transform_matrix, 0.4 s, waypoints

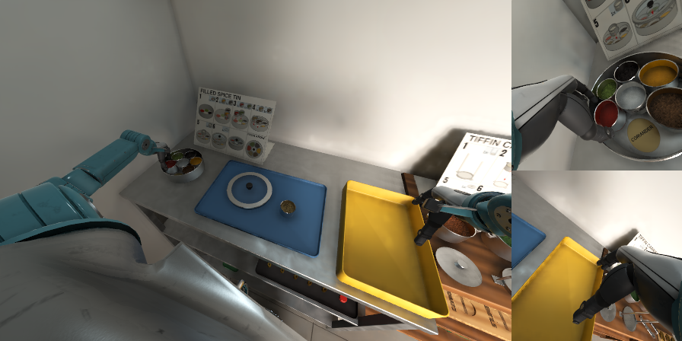R 489 -179 224, 0 0 -100, 100 0 0, 96, tips 15 -12 123, 21 106 124, 4 106 125. L 369 701 56, 0 0 -100, -72 -69 0, 41, tips 15 -8 124, 15 -85 125, 6 -42 70. Base. Head 33 46. Camera 109 44 602, 58 38 -72, 54 -84 0
right matrix: 0.000 1.000 -0.001 0.489 1.000 0.000 0.000 -0.179 0.000 -0.001 -1.000 0.224; gripper: 0.096; thumb: 0.015 -0.012 0.123; index: 0.021 0.106 0.124; middle: 0.004 0.106 0.125
left matrix: 0.691 -0.722 0.003 0.369 -0.722 -0.691 -0.004 0.701 0.005 0.001 -1.000 0.056; gripper: 0.041; thumb: 0.015 -0.008 0.124; index: 0.015 -0.085 0.125; middle: 0.006 -0.042 0.070
base: 0.000 0.000 0.000
head: 0.575 0.808

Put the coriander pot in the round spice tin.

right matrix: 0.000 1.000 0.000 0.488 1.000 0.000 0.000 -0.179 0.000 0.000 -1.000 0.224
left matrix: 0.644 -0.765 0.004 0.377 -0.765 -0.644 -0.003 0.650 0.005 -0.001 -1.000 0.099; gripper: 0.046; thumb: 0.015 -0.005 0.124; index: 0.015 -0.089 0.125; middle: 0.006 -0.043 0.073
